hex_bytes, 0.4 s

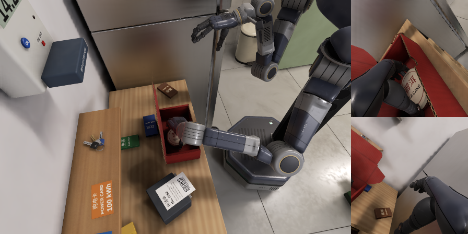R 96 501 713, -50 86 -8, -85 -50 -13, 96, tips 15 -12 123, 21 106 124, 4 106 125, -13 107 122, -28 104 102. L -39 746 432, -26 97 -1, 17 3 -98, 92, tips 15 9 124, 21 -100 125, 4 -98 126, -12 -92 121, -27 -92 108. Base. Camera 768, -5 81 58, 100 7 0

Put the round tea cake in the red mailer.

8008008008008008000008008008008008008008008008008008008008008008008138018268008008000007FD96F7BF8156D87E77FA7768048017D18008037EE7FB800800800
